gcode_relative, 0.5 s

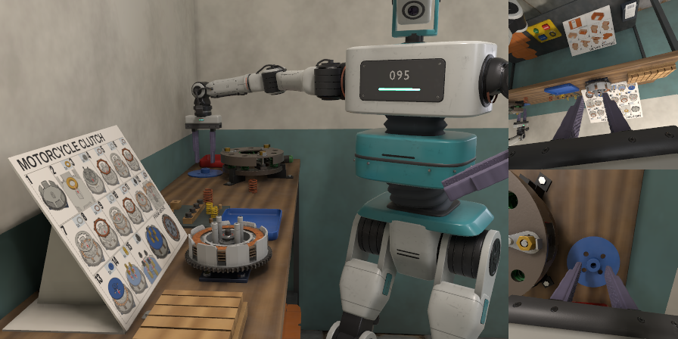R -12 -820 876, 0 0 -100, 48 -88 0, 50. L 415 216 997, 33 -80 -50, 92 38 0, 40. Base. Camera 1229 463 1196, -75 -63 -20, -64 77 -2

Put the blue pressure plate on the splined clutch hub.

T1 G91 G1 X-0.3 Y-0.7 Z-32.1 A0.0 B0.0 C1.0 S49.6
